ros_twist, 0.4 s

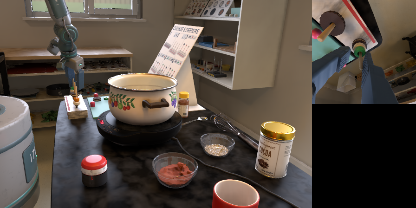R 288 500 92, 5 35 -94, -65 72 23, 31. Base. Camera 284 -710 397, 29 90 -32, 95 -30 2

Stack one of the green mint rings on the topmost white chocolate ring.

twist: {linear: {x: -0.001, y: 0.002, z: 0.033}, angular: {x: 0.00, y: 0.00, z: 0.00}}
gripper: {position: 0.031}
cmd_vel: {linear: {x: 0.000, y: 0.000}, angular: {z: 0.000}}
